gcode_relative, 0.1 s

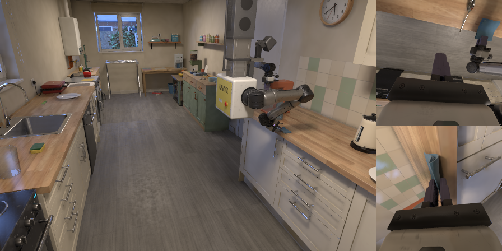R 372 -71 25, 85 0 -53, -53 0 -85, 9. L 389 184 291, 0 0 -100, 0 -100 0, 0. Base. Camera -781 -1555 723, 25 90 -36, 96 -27 0

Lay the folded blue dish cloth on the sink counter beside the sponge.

T1 G91 G1 X0.0 Y0.0 Z0.0 A0.0 B0.0 C0.0 S5.4
T2 G91 G1 X0.0 Y0.0 Z0.0 A0.0 B0.0 C0.0 S0.4
